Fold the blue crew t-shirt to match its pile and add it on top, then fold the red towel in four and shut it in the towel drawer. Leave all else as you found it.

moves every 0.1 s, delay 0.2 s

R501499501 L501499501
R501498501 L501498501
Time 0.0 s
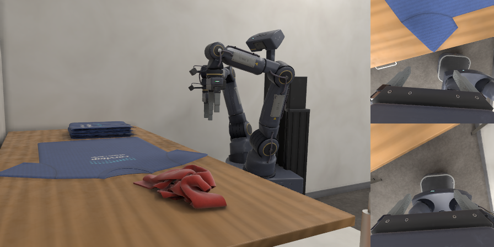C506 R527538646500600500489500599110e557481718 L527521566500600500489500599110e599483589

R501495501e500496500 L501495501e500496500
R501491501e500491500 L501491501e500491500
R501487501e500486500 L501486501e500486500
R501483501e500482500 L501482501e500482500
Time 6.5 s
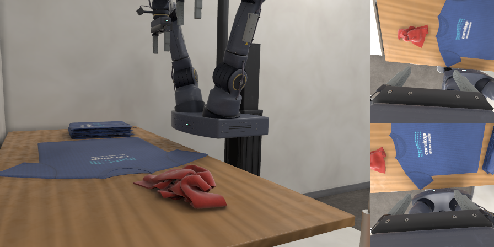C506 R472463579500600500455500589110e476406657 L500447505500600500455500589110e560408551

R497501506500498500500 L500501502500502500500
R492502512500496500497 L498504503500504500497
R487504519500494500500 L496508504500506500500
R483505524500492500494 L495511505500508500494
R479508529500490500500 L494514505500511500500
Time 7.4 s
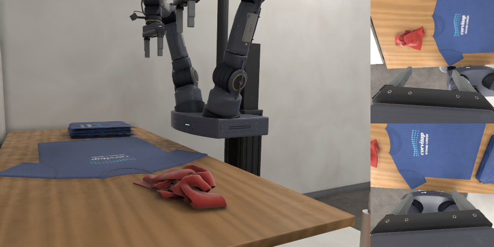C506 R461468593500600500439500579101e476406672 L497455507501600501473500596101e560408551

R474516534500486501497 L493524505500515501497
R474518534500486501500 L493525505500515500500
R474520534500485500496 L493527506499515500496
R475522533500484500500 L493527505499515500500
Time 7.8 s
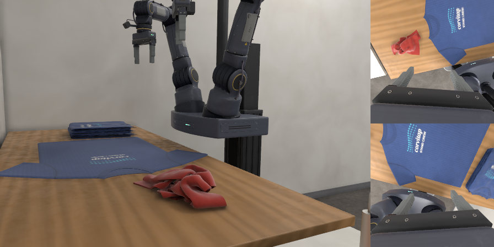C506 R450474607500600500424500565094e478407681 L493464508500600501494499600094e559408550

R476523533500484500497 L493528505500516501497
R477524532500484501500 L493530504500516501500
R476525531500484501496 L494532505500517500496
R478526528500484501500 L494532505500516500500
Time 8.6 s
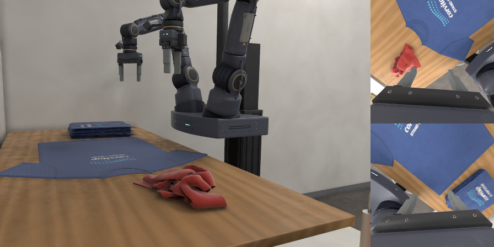C506 R430495632501600500403501525079e479408685 L487490512501600500538499593079e553408546

R484530522500484501496 L495534504500516500496
R486531521500484501500 L496535503500516500500
R486532520500484500497 L496535503499516501497
R487532518500484500500 L497537503499516501500
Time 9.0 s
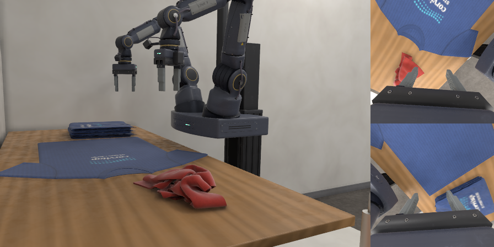C506 R422508641500600500400500502072e473409683 L485504513501600501558499581072e546410541

R488533517500484500496 L496537503500517500496
R489533515500484501500 L497537502500516500500
R490534514500484501496 L497537502500516501496
R492534513500484501500 L498538503500516501500
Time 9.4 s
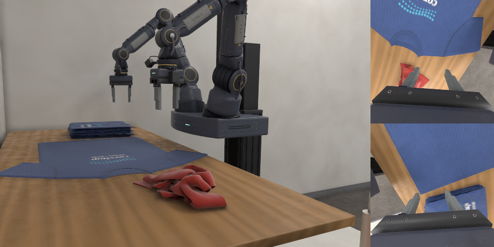C506 R416522648501600500402501480065e464411680 L483520514500600500576499565065e538413535

R493535511500485501500 L498538503500516500500
R494538510500489500500 L498541502500511500500
R494540509500494500496 L498542502500506500496
R495543508 L498545502
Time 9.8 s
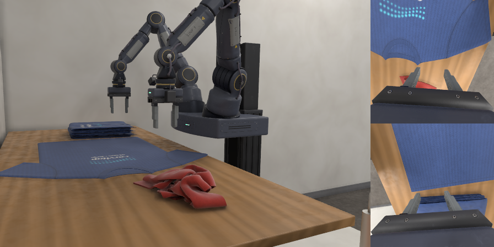C506 R413536653500600500409500459061e453417678 L481536514500600501588500547061e529418528

R496543506 L498543501
R498538505 L499537501499500501500
R499533504 L500532501
R499524503 L501524501
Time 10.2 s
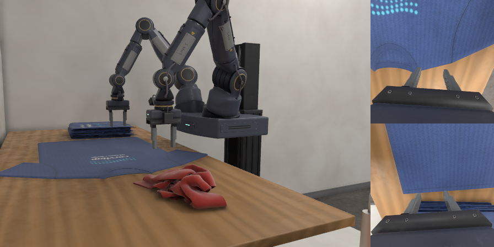C506 R411554656501600500410501456057e440427674 L480554515501600501590499544057e516428521

R500517502500500501497 L501517501500500500497
R501508501500500501497 L501508500
R501503500500500500497
R501500500500500500497 L500499500500500500497
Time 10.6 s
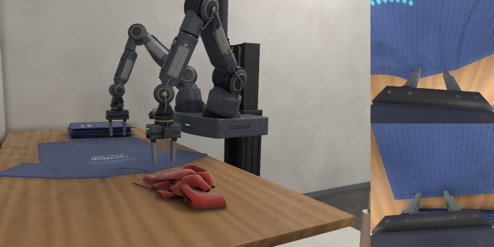C506 R410563657500600500410500456057e435432672 L480563515500600500590500544057e511433519

L500499500500500500497
hold
hold
hold
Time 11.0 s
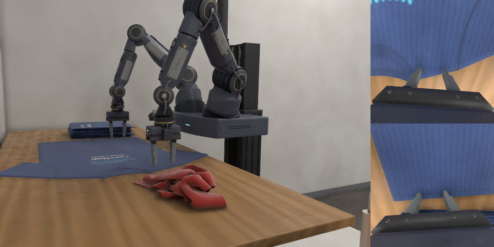C506 R410564657500600500410500456054e435432672 L480563515500600500590500544054e511433519

L501499501
hold
R501498500
hold
hold
R501500501
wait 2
R502502499 L500502501
R503504497 L500504502
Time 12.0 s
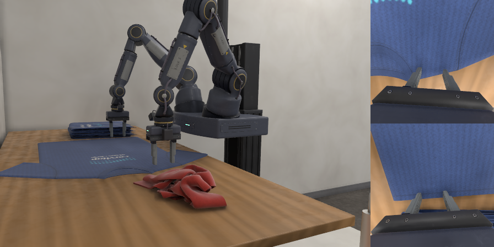C506 R410563657500600500410500456054e435432672 L480563515500600500590500544054e511433519

R503506497 L500506503499499501500
R503506497500499500500 L500505503
L501503502
hold
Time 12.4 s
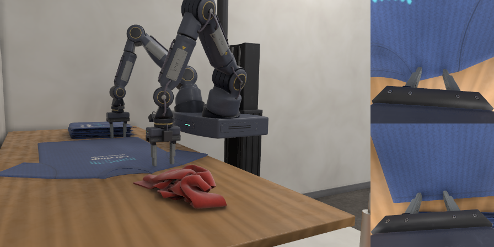C506 R411565656500600500410500456054e433433670 L480565516500600500589501545054e508434520

L501500500
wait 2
R501501500 L501500501
R501502500 L501501501
R500502500 L501502500
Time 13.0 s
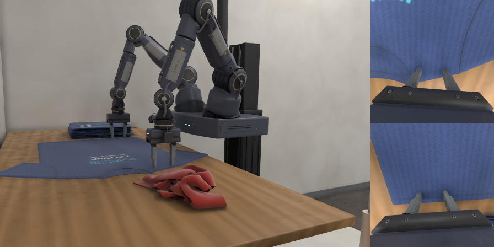C506 R411566655500600500411500455054e433434670 L480566516499600499589501545054e508434520

R500502500 L500502500
L501503500
R501502500
hold
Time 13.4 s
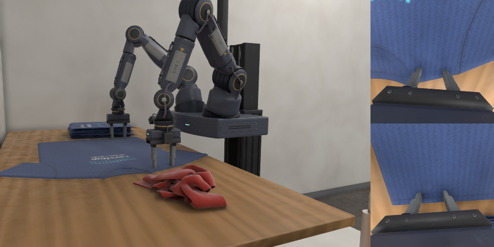C506 R411567655500600500411500455054e433434670 L480567516499600499589501545054e507434519

R501502500500500500490 L501502500500500500490
R501502500500500500490 L501502500500500500490
R501501500500500500490 L501502500500500500490
hold
R501502500500500500495 L501501500
R501502501500500500504 L501501501500500500504
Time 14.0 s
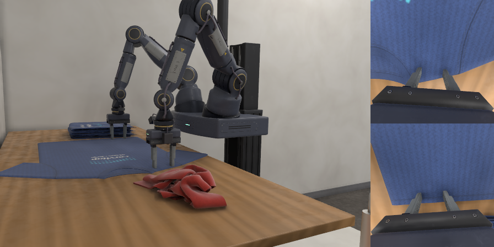C506 R411567655500600500411500455045e433434669 L480567516499600500589501545047e507435519

R501501501500500500495 L501502501500500500495
R501501501500500500490
R501502501500500500490
R501502501500500500490 L501501501
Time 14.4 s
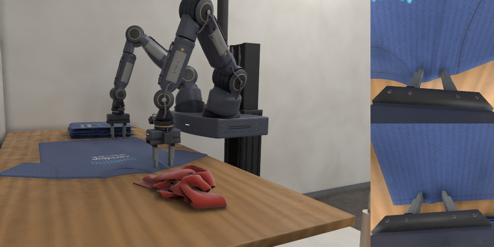C506 R411567655500600500411500455048e433434669 L480567516499600500589501545044e507435519

R501502501500500500503 L501501501500500500490
L501502500500500500490
R501501501 L501502500500500500490
L501501501500500500490
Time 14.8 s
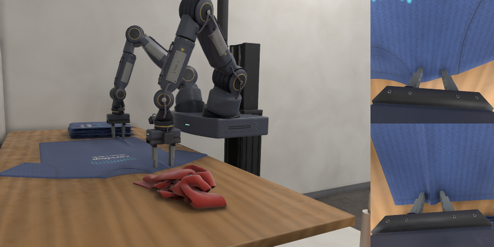C506 R411567655500600500411500455041e433434669 L480567516499600500589501545048e507435519

R501502501 L501502501500500500503
hold
R501502501500501500490 L501501501500500500493
R501502501500501500490
R501502501500500500490 L501502501
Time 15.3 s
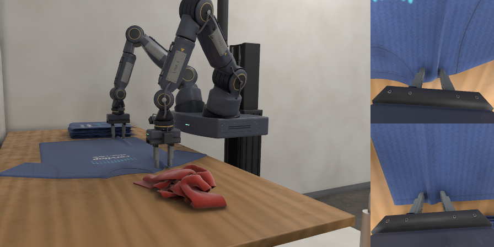C506 R411567655500600500411500455041e433434669 L480567516499600500589501545039e507435519

L501502501500500499490
hold
R501501501500500500503 L501502500500500500503
R501502501500500500493 L501502500500500500494
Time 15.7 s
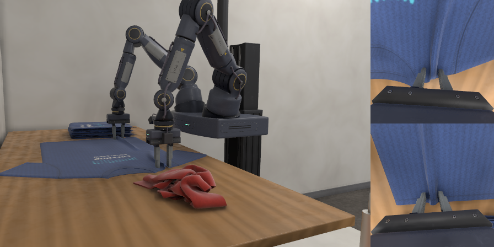C506 R411567655500600500411500455031e433434669 L480567516500600500589500545031e507435519

hold
L501501501500500500490
R501502500500500500504 L501502501500500500490
L501502501500500500503
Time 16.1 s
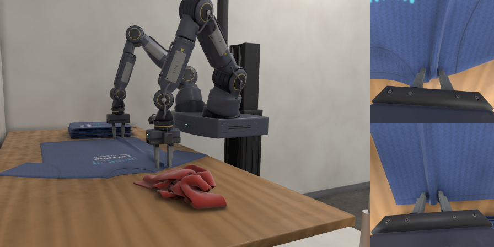C506 R411567655500600500411500455030e433434670 L480567516500600500589500545025e507435519

R501502501500500500503
R501501501500500500493 L501502500500500500494
R501502501500500500490 L501502500500500500490
R501502501500500500490 L501502501500500500490
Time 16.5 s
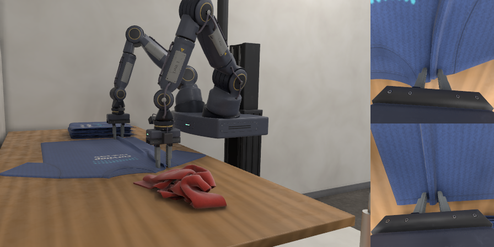C506 R411567655500600500411500455027e433434669 L480567516499600500589501545027e507435519

R501502501500500500490 L501501501500500500490
hold
L501502500500500499503
R501501501500500500493 L501502500500500499494
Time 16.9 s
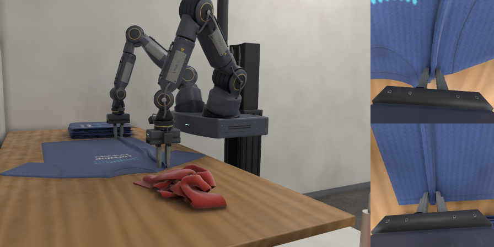C506 R411567655500600500411500455018e433434669 L480567516499600500589501545018e507435519

L501502500500500500490
R501502500 L501502500500500500490
L501502500500500500490
hold
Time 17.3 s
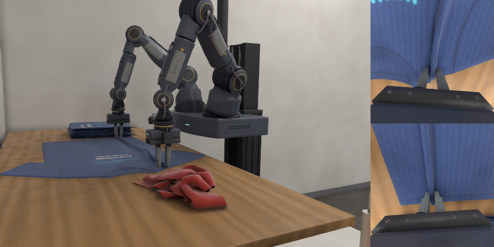C506 R411567655500600500411500455011e433434669 L480567516500600500589500545021e507435519

L502502501
R501502501500500500495 L502502501500500500496
hold
L502502501500500500503
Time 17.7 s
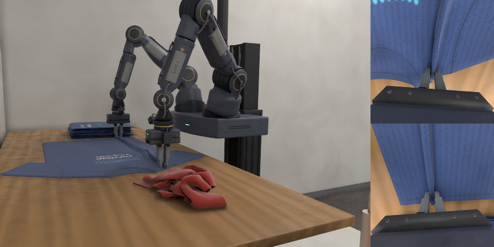C506 R411567655500600500411500455011e433434669 L480567516499600500589501545006e507435519

hold
L502502500500500499495
hold
hold
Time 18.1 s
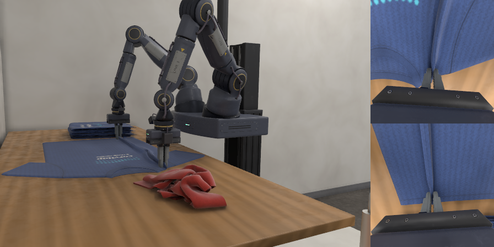C506 R411567655500600500411500455005e433434669 L480567516499600500589501545006e507435519

L501502501
hold
hold
hold
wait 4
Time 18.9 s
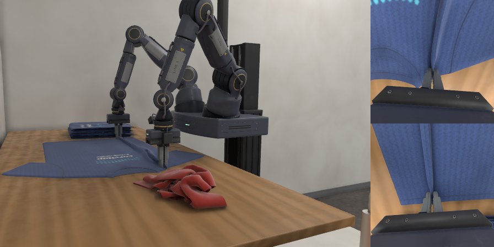C506 R411567655500600500411500455005e433434669 L480567516500600500589500545004e507435519

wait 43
R498497500 L500497500
R496492499500501500500 L498492499500501500500
R493486497 L495486497
R491481496 L493480495
R487476494499500500500 L489476494
R484472493 L485473492
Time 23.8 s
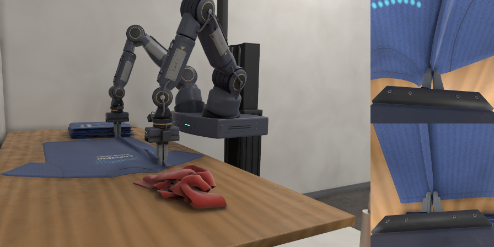C506 R409563654500600500410500456004e435431671 L478563515500600500590500544004e511432520

R481471492 L482471490
R480472491 L481472490
R480473490 L480472489
R480473490 L480474490
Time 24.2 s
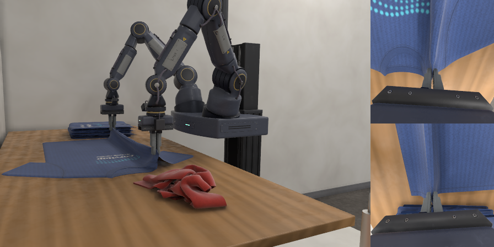C506 R402552651500600499410500456004e439427674 L472552512500600500590500544004e516428521

R479473491 L479473489
R478473491 L479473489
R478474490 L479474489
R478473489 L479474489
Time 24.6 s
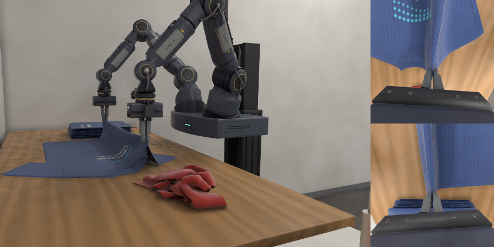C506 R393541647500600499410500456004e441426674 L463541507500600500590500544004e517427522

R479474490 L479474489
R478474490 L478474489
R478475490 L478475489
R478475489 L478475489
